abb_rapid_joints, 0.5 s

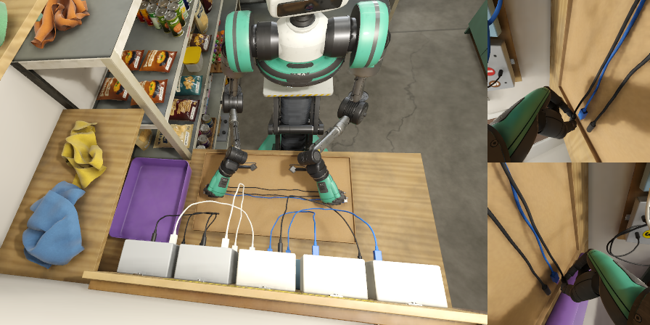R joints 6 13 -8 113 -29 -84 -12, 460 -346 50, -10 -71 -70, 99 0 -14, 0, tips 15 35 125, 16 57 126, 7 44 68, -10 42 60, -21 40 54. L joints 18 3 -34 102 -40 -98 4, 467 163 49, -8 71 -70, -99 1 13, 0, tips 15 -36 125, 16 -58 125, 7 -44 67, -10 -41 60, -22 -40 54. Torso joints 298. Base. Camera 770 -41 1034, -40 -16 -90, -9 99 -14
T_ROB_R: MoveAbsJ [5.8,12.9,-8.0,112.9,-28.5,-84.0,-11.8], vmax, fine, tool0;
T_ROB_R: g_MoveTo 0.4;
T_ROB_R: Set_thumb [15.2,35.1,124.6];
T_ROB_R: Set_index [15.8,57.3,125.7];
T_ROB_R: Set_middle [6.8,43.6,67.8];
T_ROB_R: Set_ring [-9.9,41.6,59.9];
T_ROB_R: Set_little [-21.3,39.9,54.1];
T_ROB_L: MoveAbsJ [17.5,3.3,-33.7,102.0,-39.6,-97.9,3.9], vmax, fine, tool0;
T_ROB_L: g_MoveTo 0.1;
T_ROB_L: Set_thumb [14.8,-36.1,124.7];
T_ROB_L: Set_index [15.9,-58.5,125.5];
T_ROB_L: Set_middle [6.9,-44.0,67.0];
T_ROB_L: Set_ring [-9.9,-41.5,60.0];
T_ROB_L: Set_little [-21.6,-40.1,54.0];
Set_torso [297.8];
Set_base [0.0,0.0,0.0];

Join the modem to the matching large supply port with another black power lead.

T_ROB_R: MoveAbsJ [7.5,12.7,-8.0,110.3,-27.6,-83.1,-12.2], vmax, fine, tool0;
T_ROB_R: g_MoveTo 0.2;
T_ROB_R: Set_thumb [16.0,40.3,123.3];
T_ROB_R: Set_index [16.9,51.8,124.6];
T_ROB_R: Set_middle [6.8,43.8,67.3];
T_ROB_R: Set_ring [-10.0,41.8,59.1];
T_ROB_R: Set_little [-21.2,40.5,53.4];
T_ROB_L: MoveAbsJ [18.7,2.9,-33.2,99.5,-38.6,-96.6,3.8], vmax, fine, tool0;
T_ROB_L: g_MoveTo 0.0;
T_ROB_L: Set_thumb [15.5,-41.2,123.0];
T_ROB_L: Set_index [16.3,-53.2,124.2];
T_ROB_L: Set_middle [6.9,-43.9,67.0];
T_ROB_L: Set_ring [-10.1,-41.7,59.3];
T_ROB_L: Set_little [-21.0,-40.3,53.7];
